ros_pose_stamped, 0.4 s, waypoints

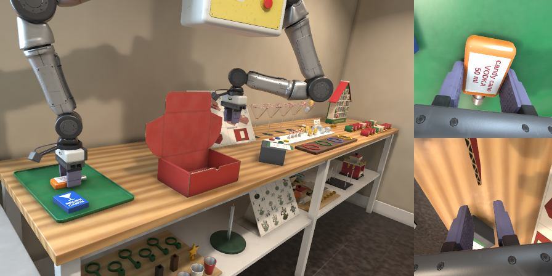R 103 -120 1053, 0 0 -100, 96 29 0, 30. L 24 495 882, 0 -1 -100, 96 29 0, 50. Base. Camera -892 542 1281, 84 -47 -26, -46 -88 11
right_pose: {position: {x: 0.1030, y: -0.1198, z: 1.0532}, orientation: {x: -0.597, y: -0.802, z: 0.000, w: 0.002}}
right_gripper: {position: 0.0298}
left_pose: {position: {x: 0.0242, y: 0.4946, z: 0.8820}, orientation: {x: 0.597, y: 0.803, z: -0.001, w: 0.003}}
left_gripper: {position: 0.0496}
base: {forward: 0.0000, left: 0.0000, turn_left: 0.000}

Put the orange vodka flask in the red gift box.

right_pose: {position: {x: 0.1030, y: -0.1203, z: 1.0535}, orientation: {x: -0.597, y: -0.802, z: 0.000, w: 0.002}}
left_pose: {position: {x: 0.0153, y: 0.4840, z: 0.9243}, orientation: {x: 0.596, y: 0.803, z: -0.001, w: 0.003}}
left_gripper: {position: 0.0469}
base: {forward: 0.0000, left: 0.0001, turn_left: 0.000}
